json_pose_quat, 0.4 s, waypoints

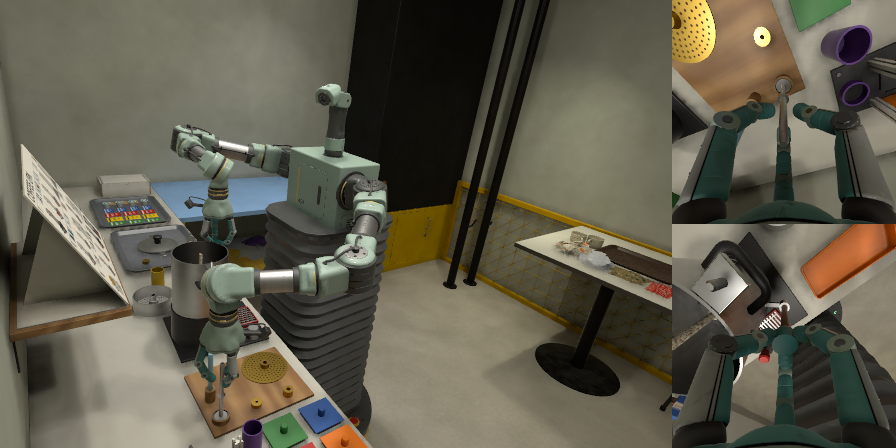R 391 -75 1021, 0 0 -100, -96 -27 0, 22, tips 0 -19 145, 18 9 146, -14 10 146. L 570 346 898, 0 0 -100, -2 100 0, 24, tips 0 20 146, 17 -10 147, -17 -10 147. Base. Camera 909 1035 1573, -63 -69 -35, -77 63 12
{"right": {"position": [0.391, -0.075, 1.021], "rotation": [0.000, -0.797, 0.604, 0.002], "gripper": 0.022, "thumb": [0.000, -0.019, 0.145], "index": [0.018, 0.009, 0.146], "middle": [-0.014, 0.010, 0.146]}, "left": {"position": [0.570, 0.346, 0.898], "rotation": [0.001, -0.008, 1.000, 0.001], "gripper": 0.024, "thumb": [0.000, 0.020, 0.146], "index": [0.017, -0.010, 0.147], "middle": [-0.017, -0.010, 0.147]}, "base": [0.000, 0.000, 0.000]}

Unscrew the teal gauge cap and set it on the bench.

{"right": {"position": [0.391, -0.077, 1.022], "rotation": [0.000, -0.794, 0.607, 0.002], "gripper": 0.028, "thumb": [0.000, -0.023, 0.145], "index": [0.021, 0.011, 0.146], "middle": [-0.018, 0.012, 0.146]}, "left": {"position": [0.571, 0.346, 0.898], "rotation": [-0.002, -0.007, 1.000, -0.001], "gripper": 0.009, "thumb": [0.000, 0.013, 0.146], "index": [0.010, -0.006, 0.147], "middle": [-0.010, -0.006, 0.147]}}
